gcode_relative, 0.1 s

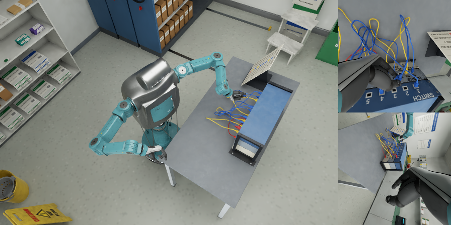R 515 -270 1190, 65 0 -76, 1 100 1, 14, tips 15 26 124, 15 68 126, 6 44 74. L 450 525 1041, 51 85 -13, 0 15 99, 0, tips 14 -37 124, 16 -58 126, 6 -45 63. Base. Camera 991 -452 2526, -45 27 -85, 62 78 -9

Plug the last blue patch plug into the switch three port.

T2 G91 G1 X11.8 Y5.0 Z-6.0 A0.0 B0.0 C0.0 S0.2
